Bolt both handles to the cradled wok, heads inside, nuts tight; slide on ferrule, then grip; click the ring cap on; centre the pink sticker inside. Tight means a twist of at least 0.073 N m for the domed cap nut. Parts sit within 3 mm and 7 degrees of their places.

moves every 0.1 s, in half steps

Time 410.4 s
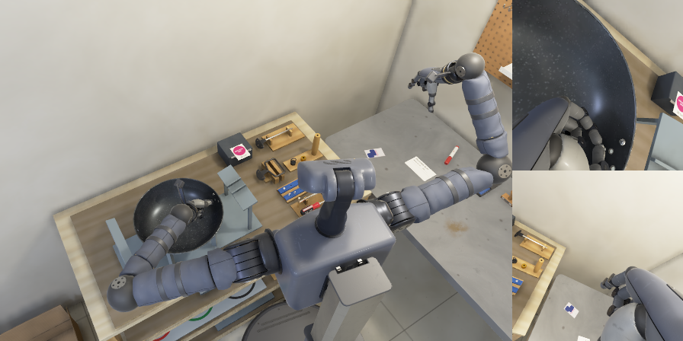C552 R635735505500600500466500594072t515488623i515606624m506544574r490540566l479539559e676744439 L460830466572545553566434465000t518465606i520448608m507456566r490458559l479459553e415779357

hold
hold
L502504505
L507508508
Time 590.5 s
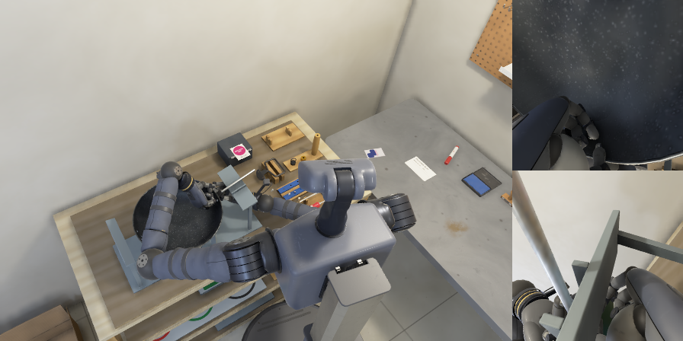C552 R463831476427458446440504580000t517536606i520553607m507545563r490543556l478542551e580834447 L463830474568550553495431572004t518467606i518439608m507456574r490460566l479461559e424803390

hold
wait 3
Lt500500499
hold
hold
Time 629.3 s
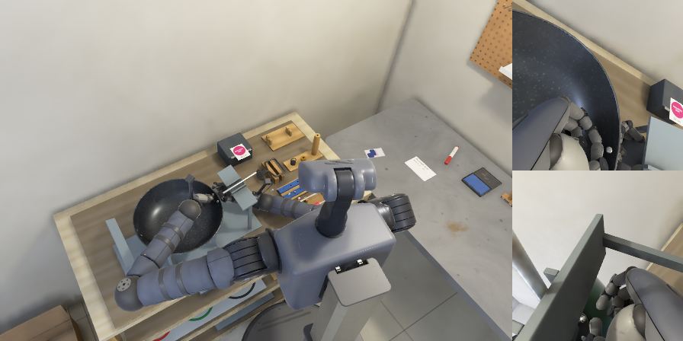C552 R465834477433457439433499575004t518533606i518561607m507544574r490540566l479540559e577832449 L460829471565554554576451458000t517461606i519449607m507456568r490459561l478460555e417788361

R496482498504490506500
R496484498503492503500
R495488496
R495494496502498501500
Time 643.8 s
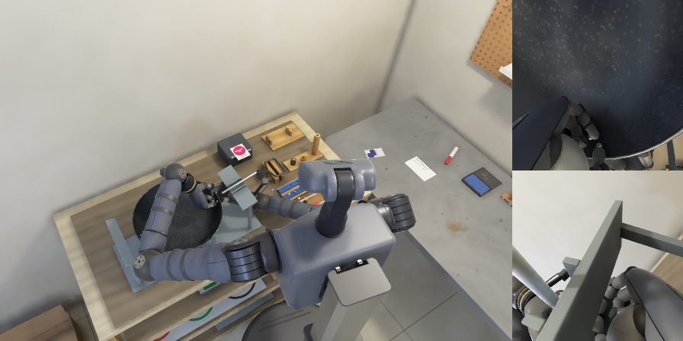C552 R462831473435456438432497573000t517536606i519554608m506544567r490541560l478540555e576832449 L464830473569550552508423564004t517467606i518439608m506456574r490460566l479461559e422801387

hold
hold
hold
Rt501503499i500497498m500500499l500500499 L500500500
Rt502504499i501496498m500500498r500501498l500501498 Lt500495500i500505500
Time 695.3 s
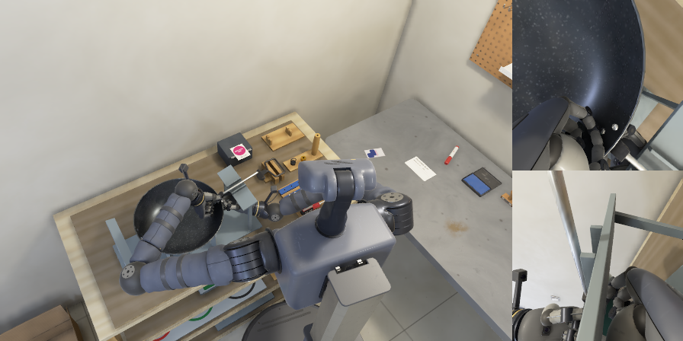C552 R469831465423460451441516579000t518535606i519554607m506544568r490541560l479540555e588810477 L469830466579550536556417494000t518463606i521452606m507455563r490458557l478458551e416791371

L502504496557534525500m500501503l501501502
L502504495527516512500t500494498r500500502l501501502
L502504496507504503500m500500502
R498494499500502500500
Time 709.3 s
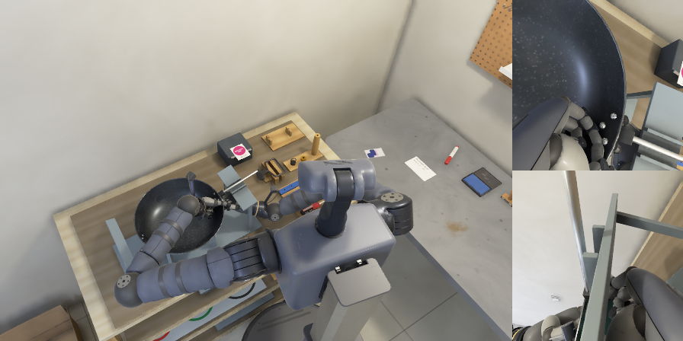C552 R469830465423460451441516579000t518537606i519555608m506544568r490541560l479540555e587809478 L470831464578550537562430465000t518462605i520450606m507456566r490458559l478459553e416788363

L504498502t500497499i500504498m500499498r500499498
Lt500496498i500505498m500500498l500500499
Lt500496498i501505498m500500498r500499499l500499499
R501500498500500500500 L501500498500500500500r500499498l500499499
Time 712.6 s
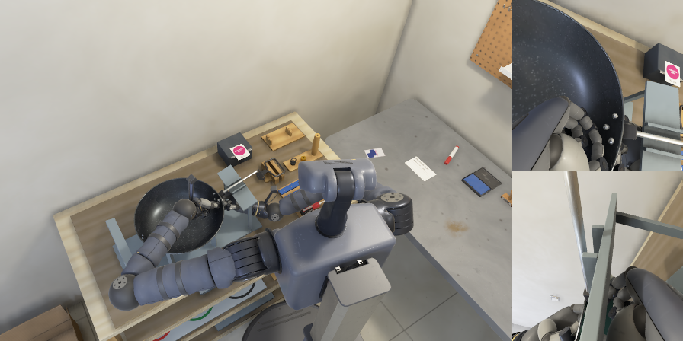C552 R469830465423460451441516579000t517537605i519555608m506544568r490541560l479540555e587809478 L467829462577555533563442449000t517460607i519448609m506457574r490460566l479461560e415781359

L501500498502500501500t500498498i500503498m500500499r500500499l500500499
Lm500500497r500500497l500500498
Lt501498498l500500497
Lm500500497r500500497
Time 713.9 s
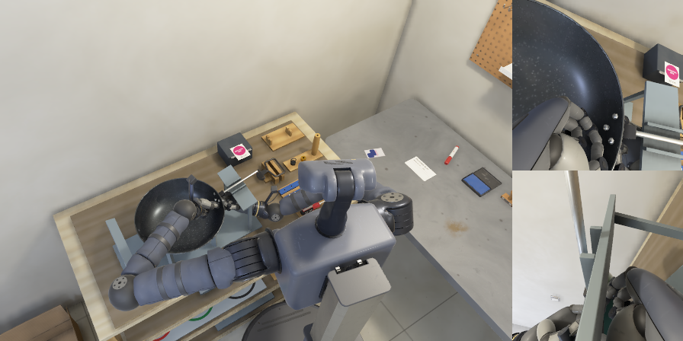C552 R470831465423460451441516579000t517537605i519555608m506544568r490541560l479540555e587809478 L467829462577555534563442449000t517460606i519449608m506456568r490459561l478460555e415781359

Rt501501500i500497499
hold
hold
hold
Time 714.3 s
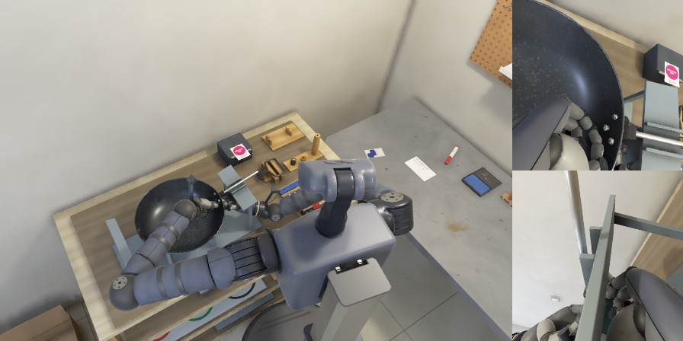C552 R470831465423460451441516579000t517537606i519554609m506544568r490541560l479540555e587809478 L467829462577555534563442449000t517460606i519449608m506456568r490459561l478460555e415781359

hold
hold
hold
Lt500499499
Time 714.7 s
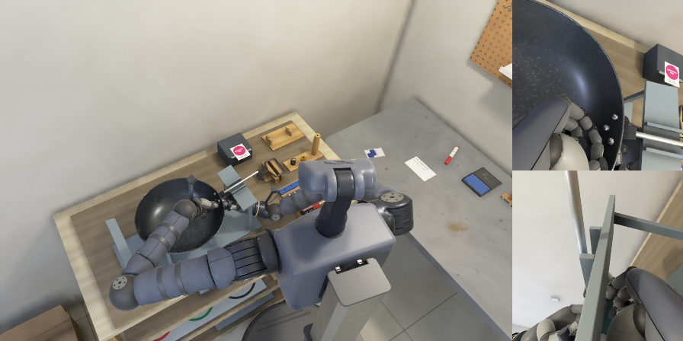C552 R470831465423460451441516579000t517537606i519554609m506544568r490541560l479540555e588809478 L467829462577555534563442449000t517460606i519449608m506456568r490459561l478460555e415781359

R502500501
hold
R504500502
hold
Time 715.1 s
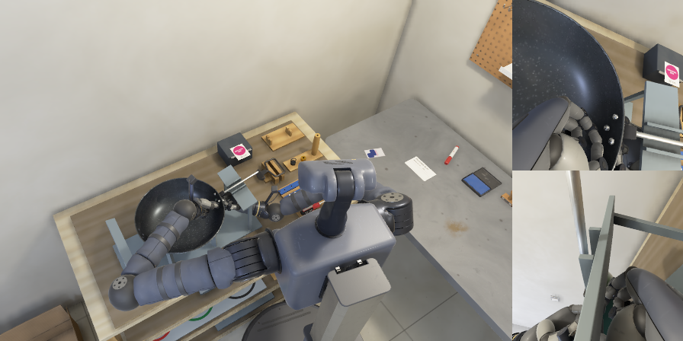C552 R470831466423460451441516579000t517537606i519554609m506544568r490541560l479540555e588809478 L467829462577555534563442449000t517461606i519449608m506456568r490459561l478460555e415781359

R504502502
Rt501502500i501496498
hold
Rt501502499
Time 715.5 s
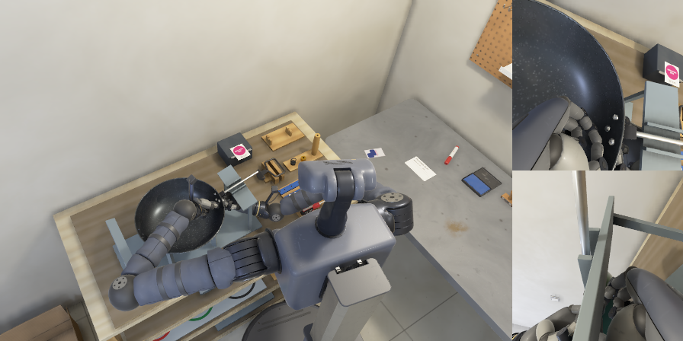C552 R470831466423460451441516579000t518537606i519554609m506544568r490541560l479540555e588809478 L467829462577555534563442449000t517461606i519449608m506456568r490459561l478460555e415781359

hold
hold
Lt500498499
hold
Lt501498499
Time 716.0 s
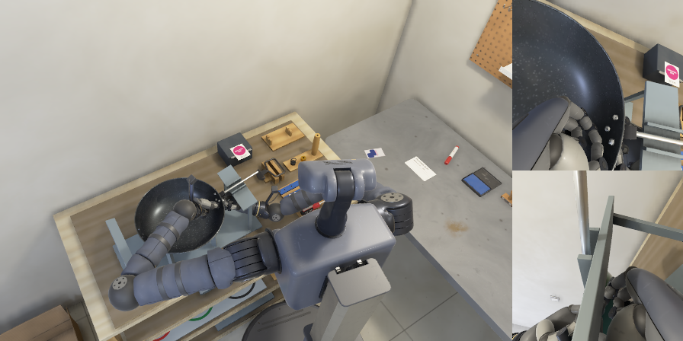C552 R470831466423460451441516579000t518537606i519554609m506544568r490541560l479540555e588809478 L467829462577555534563442449000t518460606i519449608m506456568r490459561l478460555e415781359

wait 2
Li500502499
Rt500501500i500497498 Lt500498499
Ri500499499
Rt500499500i500501500
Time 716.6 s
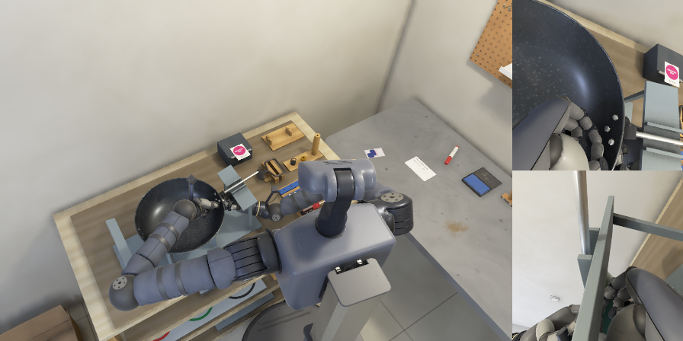C552 R470831466423460451441516579000t518537606i519555610m506544568r490541560l479540555e588809478 L467829462577555534563442449000t517460606i519449608m506456568r490459561l478460555e415781359

Rt500497500i500503500
Rt500496500i500504499
R501498498t500495500i499505500
Rt500498500i499506499m500500502r500500502l500500502
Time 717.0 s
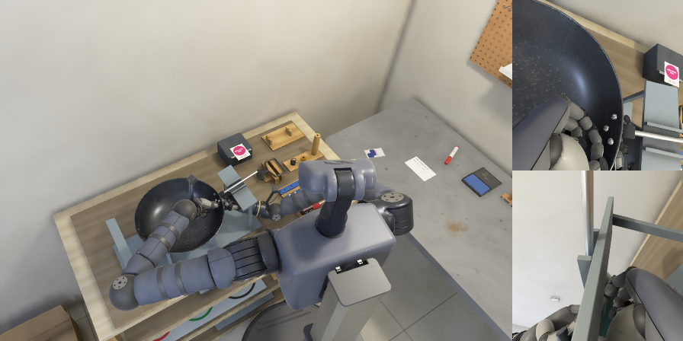C552 R470831466423460451441516579004t518533606i518559609m506544568r490541560l479540555e588809478 L467829462577555534563442449000t517460606i519449608m506456568r490459561l478460555e415781359

Rm500499503r500499504l500499503
Ri500503499m500499504r500499505l501498503
Rr500499503l501499503
Ri500501499m500500502r500500502
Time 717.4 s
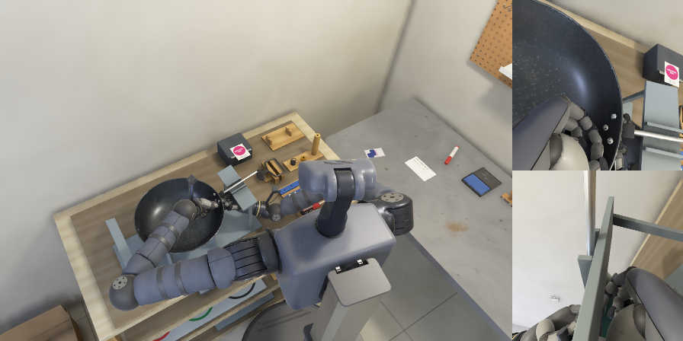C552 R470831466423460451441516579005t518533606i518563608m506543573r490540565l479539559e588810478 L467829462577555534563442449000t517460606i519449608m506456568r490459561l478460555e415781359

Ri500500499m500501502
hold
Ri500499500
R500500500i500498501
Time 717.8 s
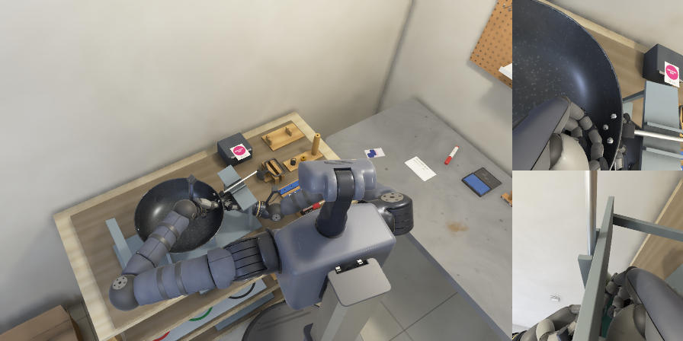C552 R470831466423460451441516579005t518533606i518563607m506544574r490540566l479539559e588810478 L467829462577555534563442449000t517460606i519449608m506456568r490459561l478460555e415781359

hold
R502502501
R505504502
R509506504
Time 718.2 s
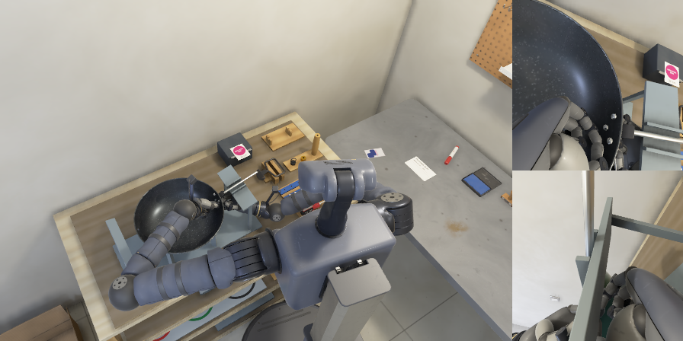C552 R471832466423460451441516579005t518533606i518562608m506544574r490540566l479539559e588810478 L467829462577555534563442449000t517460606i519449608m506456568r490459561l478460555e415781359

R511512505
R508520506500498500500
R506526505502498501500
R505530504502498501500
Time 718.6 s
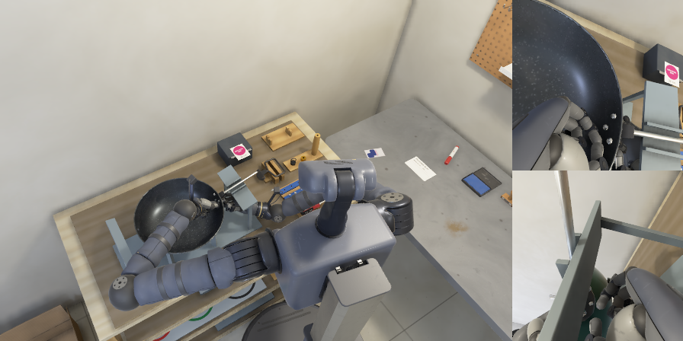C552 R473837467423460450440515579005t518533606i518562608m506544574r490540566l479539559e588810477 L467829462577555534564442449000t517460606i519449608m506456568r490459561l478460555e415781359

R504530506500498500500
R504524506500498500500
R503518503
hold
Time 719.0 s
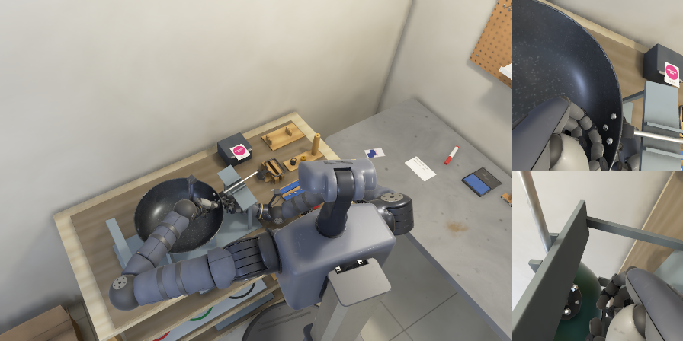C552 R473841468424460449439515578005t518533606i518562608m506544574r490540566l479539559e586812476 L467829462577555534564442449000t517460606i519449608m506456568r490459561l478460555e415781359

hold
hold
hold
Re510514492
R500500500e519526482 Li500501499
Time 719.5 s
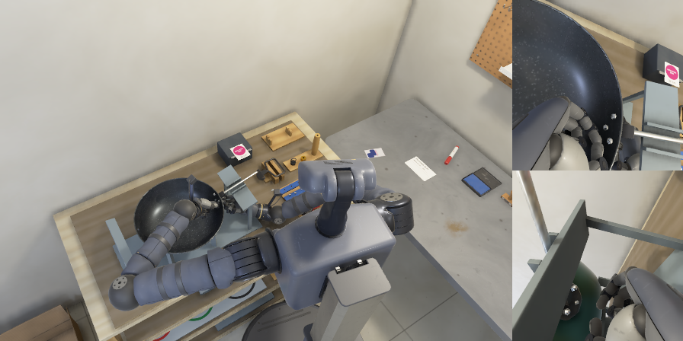C552 R473841468424460449440515578005t518533606i518562608m506544574r490540566l479539559e587813475 L467829462577555534563442449000t517460606i519449608m506456568r490459561l478460555e415781359

Re520528480
R503500503501498498500t500497500i500503500e520522485 L500502500
R508498512504498491500e527506499 L497504503500498500500
R516496523507496484500e533482519 L495504506502496501500
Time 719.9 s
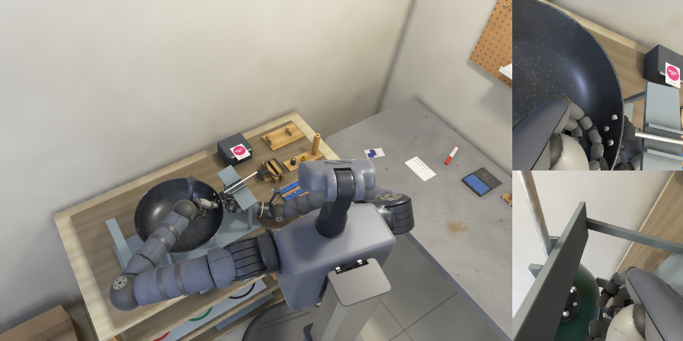C552 R474841470423464447439517578008t518530606i518564608m506544574r490540566l479539559e592817472 L466829463576555534564442449000t517460606i519449607m506456568r490459561l478460555e415781359

R525494533509494475500 L492506507504492502500
R528494539512492468500 L490510508504492502500
R531492543514492465500 L489510510504492502500
R538492543516494465500 L489508510504492502500
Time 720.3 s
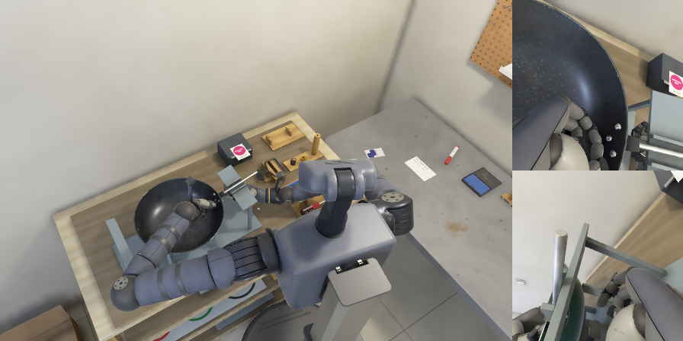C552 R481841478420488441440524576009t518530606i518564608m506544574r490540566l479539559e601806481 L464831465574554540568445451000t517460606i519449607m506456568r490459561l478460555e415783359

R550496540517496466500 L491506509504492502500
R560494538519498467500 L495506506
R568492539519500467500
R574488544521500468500 L500500500
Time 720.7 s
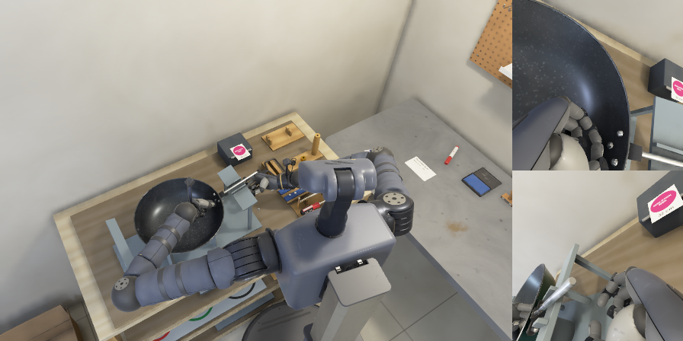C552 R494841487421517441446527580009t518530606i518564608m506544574r490540566l479539559e613793487 L463832466572554543569445453000t517460606i519449607m506456568r490459561l478460555e416784359

R581486545522502466500
R580486542523506464500
R573496528523510464500
R566506519524514462500
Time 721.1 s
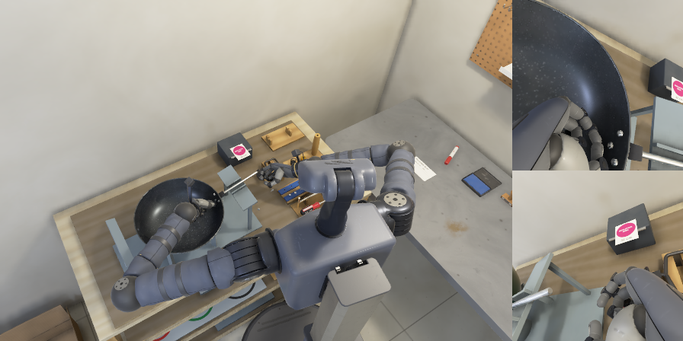C552 R511840495426547451459526587009t518530606i518564608m506544574r490540566l479539559e629783486 L463832466572554543569445453000t517460606i519449607m506456568r490459561l478460555e416784359

R567512517526518457500
R570512520527522451500
R572514521526524446500
R572516521525524443500
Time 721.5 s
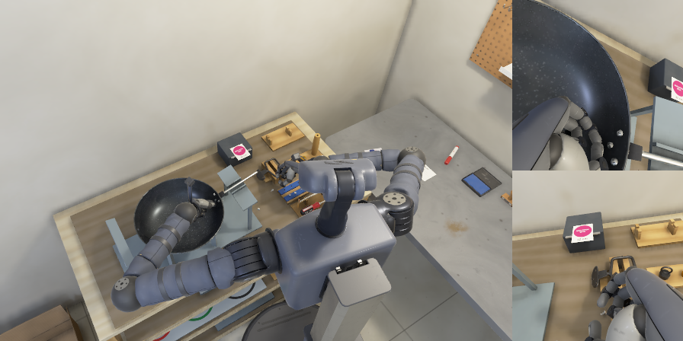C552 R527844501444579475482518597009t518530606i518564608m506544574r490540566l479539559e637786481 L463832466572554543569445453000t517460606i519449607m506456568r490459561l478460555e416784359

R572516521523524444500
R572516521519524443500e474480519
R572518521517522442500e463480523
R567520521516522441500e454488523
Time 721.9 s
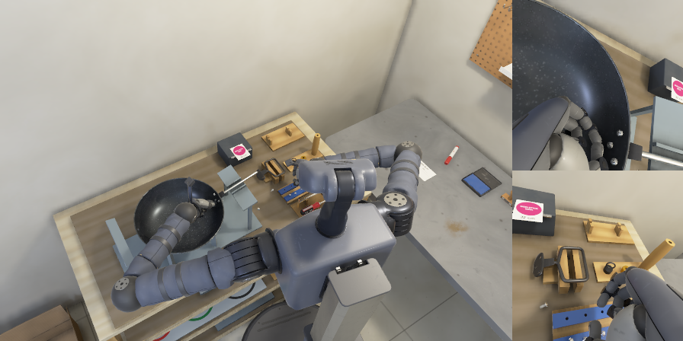C552 R544848507479598495505506600009t518530606i518564608m506544574r490540566l479539559e634783484 L463832466572554543569445453000t517460606i519449607m506456568r490459561l478460555e416784359

R554532518509518451500e454498519
R534546511504512467500
R519548506504506482500
R508542501
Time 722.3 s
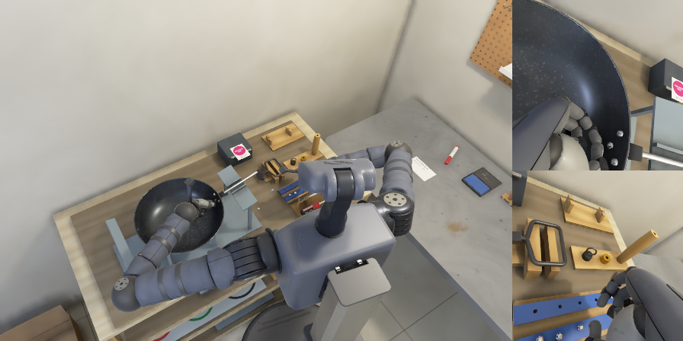C552 R552857509499600500514500599009t518530606i518564608m506544574r490540566l479539559e626784486 L463832466572554543569445453000t517460606i519449607m506456568r490459561l478460555e416784359

R502526501
R498510499
hold
hold
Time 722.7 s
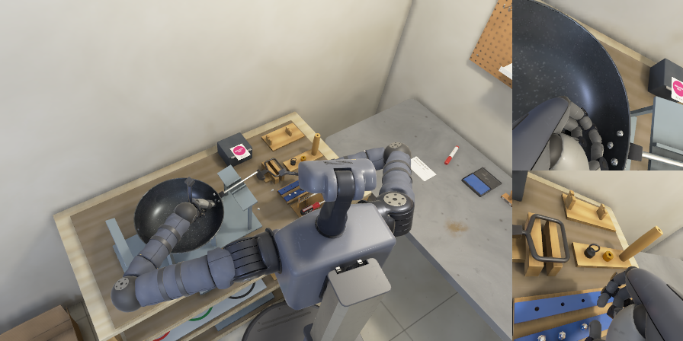C552 R552859509500600500514500599009t518530606i518564608m506544574r490540566l479539559e626786486 L463832466572554543569445453000t517460606i519449607m506456568r490459561l478460555e416784359

R502508496
R502518495498502499500
R505528494 Li500502499
R505532494501500498500
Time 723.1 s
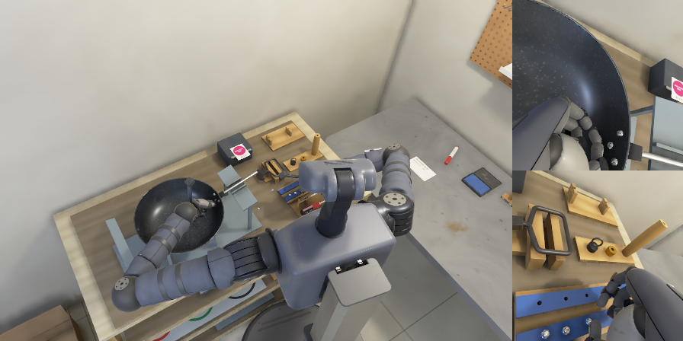C552 R552864508500600500514500599009t518530606i518564608m506544574r490540566l479539559e625788485 L463832466572554543569445453000t517460606i519449607m506456568r490459561l478460555e416784359

R502528495
R502520496500500500500
R500512500
R500508500
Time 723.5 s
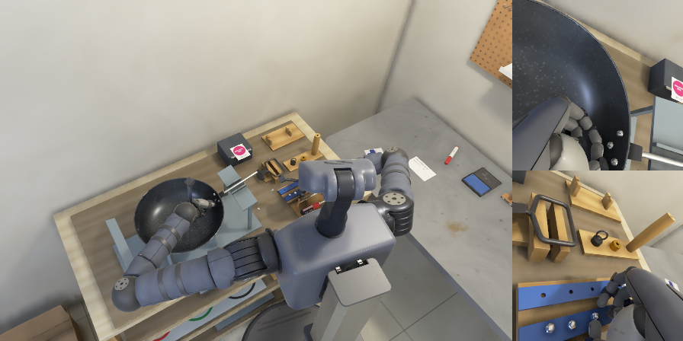C552 R553868508500600500514500599009t518530606i518564608m506544574r490540566l479539559e625791485 L463832466572554543569445453000t517460606i519449607m506456568r490459561l478460555e416784359

R500504500
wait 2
R500500500
R500502500
Re498494504
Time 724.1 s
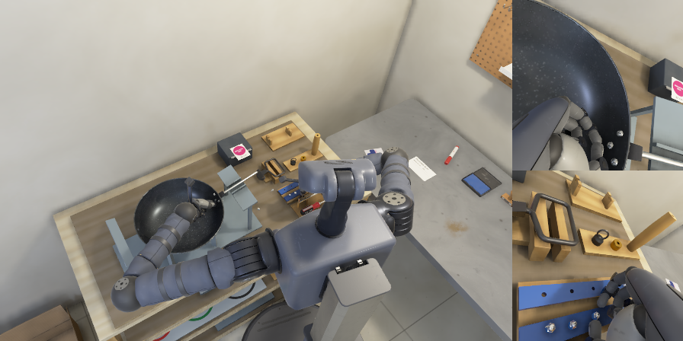C552 R553869507500600500514500599009t518530606i518564608m506544574r490540566l479539559e625791485 L463832466572554543569445453000t517460606i519449607m506456568r490459561l478460555e416784359

hold
R500500500
hold
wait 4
Rt500505500i500495500
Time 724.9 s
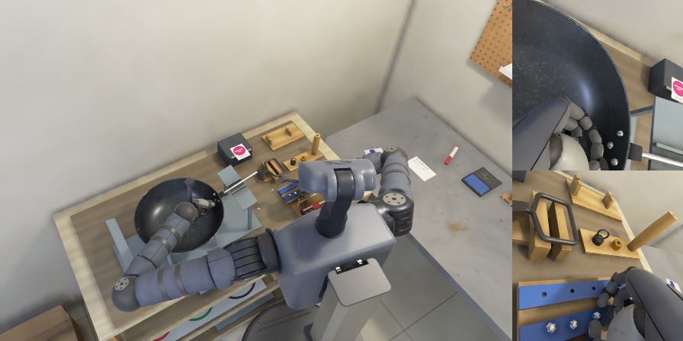C552 R553869508500600500514500599009t518530606i518564608m506544574r490540566l479539559e624790485 L463832466572554543569445453000t517460606i519449607m506456568r490459561l478460555e416784359

hold
Ri501495500
Ri501495500
R500502500i501495500 Li500501499
